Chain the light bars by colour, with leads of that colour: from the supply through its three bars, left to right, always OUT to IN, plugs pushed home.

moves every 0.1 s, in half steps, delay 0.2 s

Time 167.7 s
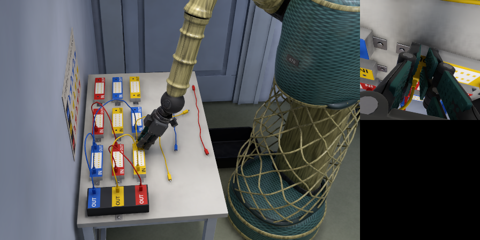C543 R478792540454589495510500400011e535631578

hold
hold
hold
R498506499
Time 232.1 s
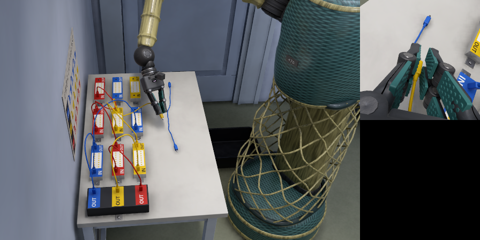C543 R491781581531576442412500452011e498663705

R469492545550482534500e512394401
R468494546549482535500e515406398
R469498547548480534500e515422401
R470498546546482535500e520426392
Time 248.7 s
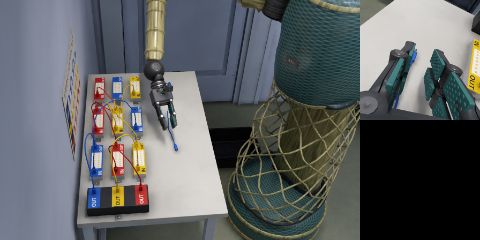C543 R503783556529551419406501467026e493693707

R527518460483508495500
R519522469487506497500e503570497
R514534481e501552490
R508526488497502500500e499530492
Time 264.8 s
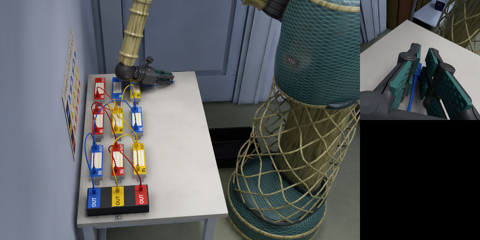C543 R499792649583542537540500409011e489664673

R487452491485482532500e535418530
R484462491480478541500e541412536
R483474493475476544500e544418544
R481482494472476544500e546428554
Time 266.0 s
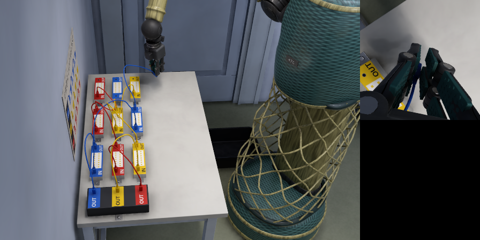C543 R486780646505600506578500438011e517630712

R463506497455476530500e539516571
R453506496455478527500e529518552
R440504495460480521500e520542560
R414502492475488513500e495554539
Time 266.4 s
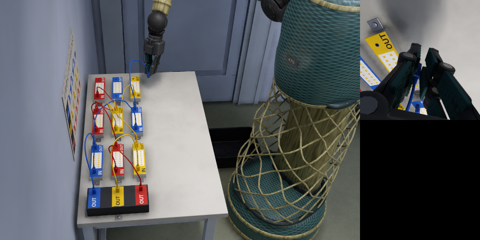C543 R477781645485595472589500454011e525634728

R391502485492496506500e473560513
R384502468
R396500454
R429496435
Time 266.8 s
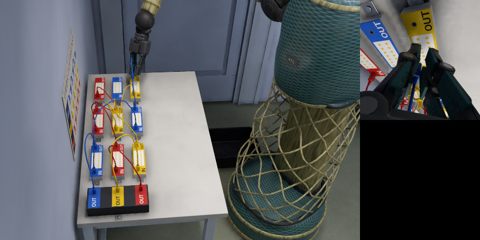C543 R456781640482590461591500459011e521649734

R460498415
R482510423
R495524451e469510457
R503520479
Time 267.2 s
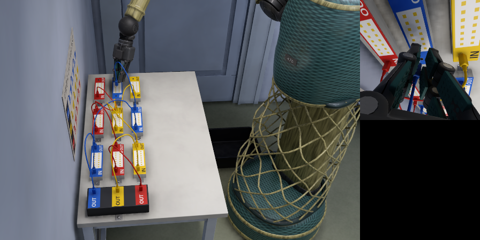C543 R444782626482590461591500459011e510649719

R504508495
hold
hold
hold
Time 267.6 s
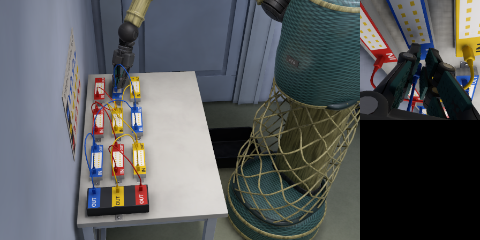C543 R445784622481590461591501459011e508651716

hold
hold
R505494494
R504496495
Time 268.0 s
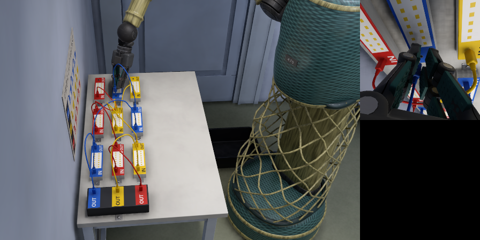C543 R445785623482590461591501459011e508651716

hold
hold
hold
hold
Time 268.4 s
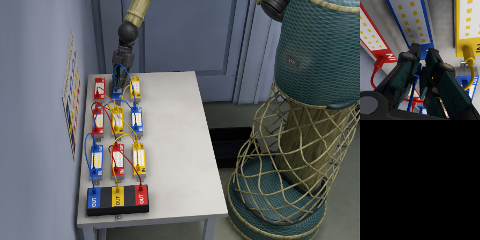C543 R445785623482590461591501459011e508651716

hold
hold
R503502497
R503508497498500499500
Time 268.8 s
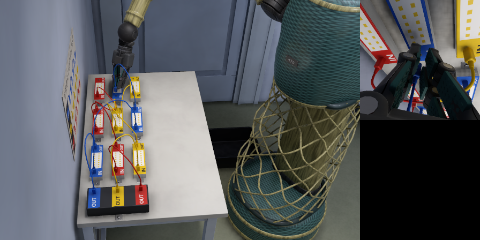C543 R445784622482590461591501459011e508651716

R501510496
R501510498
R501510498
R501508498
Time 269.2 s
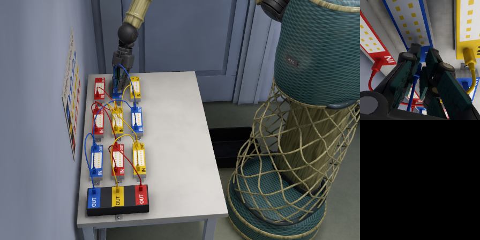C543 R445787622482590460591500459011e507653716

R501508498
R501510498
R504510498
R503512500
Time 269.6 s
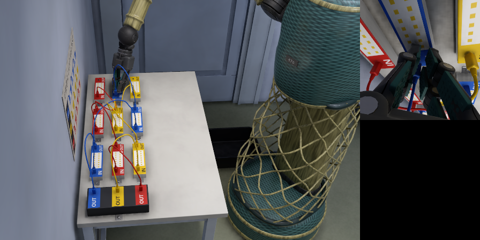C543 R445789622482590460591500459011e506653715

R503516500503500497500
R503518500505500497500
R503518497510500495500
R503520497515500492500
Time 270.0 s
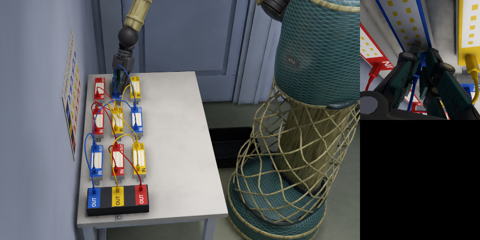C543 R445790622482590460591500459011e505653714

R504518498515500492500
R503522500514500493500
R504528501
R504532501508498494500
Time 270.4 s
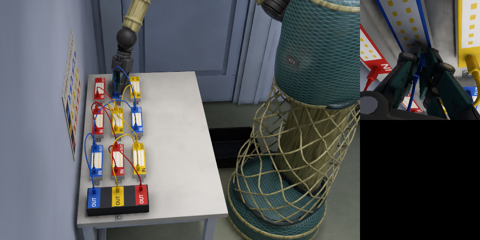C543 R445790622484593468591501458011e503650707

R503536503
R497502500500500500500
hold
hold
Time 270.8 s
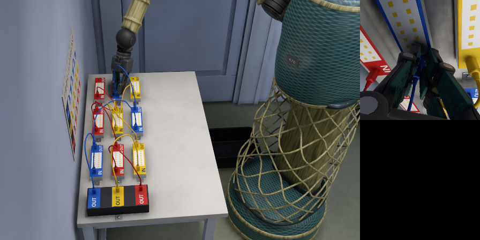C543 R445791622485593468591501458011e503650707

hold
R498502499
hold
hold
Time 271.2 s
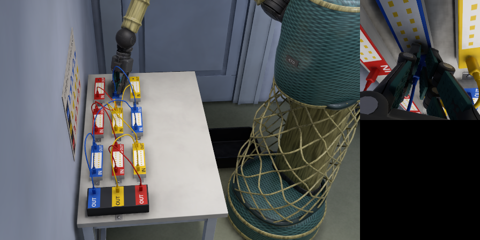C543 R445791622485594468591501459011e503650707

R498504499
R498506499
hold
R498506499
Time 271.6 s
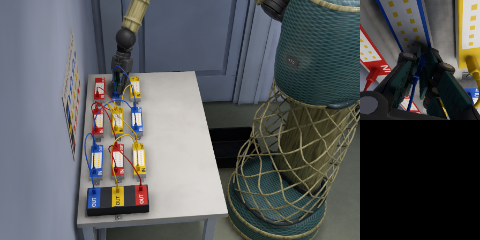C543 R445791622485593468591501459011e503650707

hold
hold
R500500500500500500500
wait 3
R500500497500500500515
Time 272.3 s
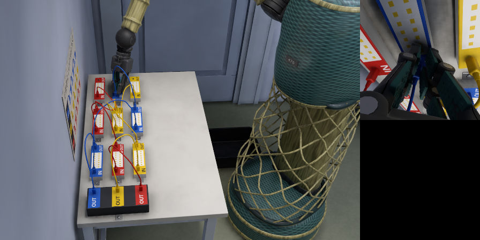C543 R445791622485593468591500459011e503650707

hold
hold
hold
R502498501
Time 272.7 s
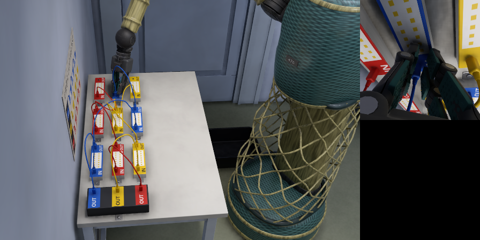C543 R445790621485593468591500459026e503650707

R503482508
R507464522
R512452553502502501500
R519454578e553476573
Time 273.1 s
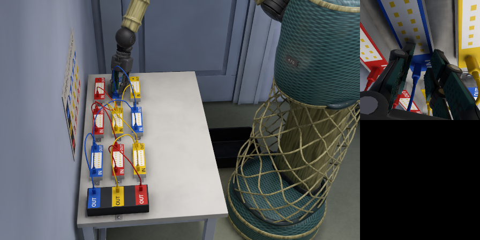C543 R445787624485593468591500459026e506648711

R548470576500500500500e555462556
R584488565e552446532
R605496544e546430503
R621496526
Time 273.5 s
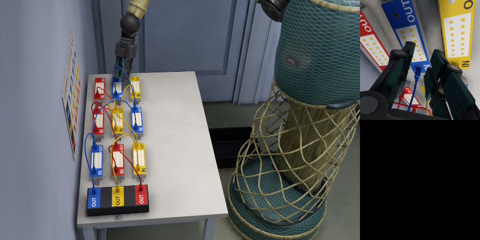C543 R452780639484593468591501458026e518640723

R623484517508498497500
R619466513515498492540
R610448511525500487540
R600432510533500484540e555416452
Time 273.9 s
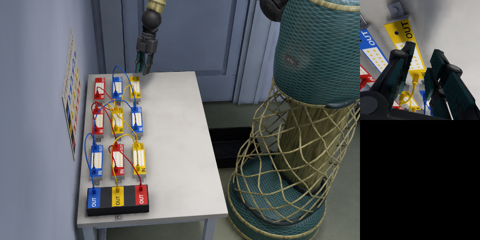C543 R477778646485594470591501458026e526618710

R587422513536500481533
R576422516533500481500
R558440513523500486500
R540458506e542464486
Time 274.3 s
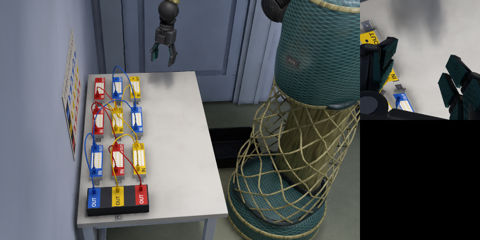C543 R498763649495600493591501458080e539600701

R524478500e524480494
hold
hold
hold
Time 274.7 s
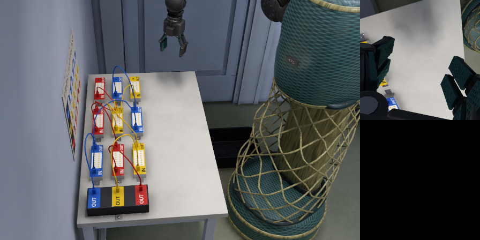C543 R505755650499600500591501458080e546595699

hold
hold
hold
hold
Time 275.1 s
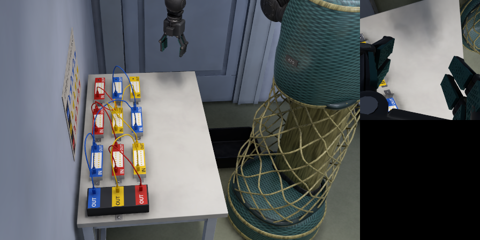C543 R505755650500600500591500458080e545595699

hold
hold
hold
hold
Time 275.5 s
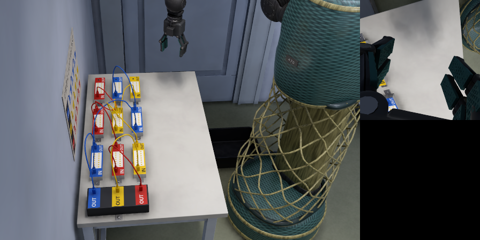C543 R505755650500600500591500458080e545595699

R500500500
hold
hold
hold
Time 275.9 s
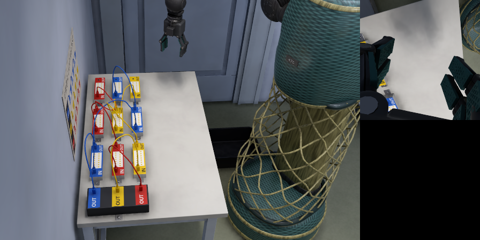C543 R505755650500600500591500458080e545595699

hold
hold
hold
hold
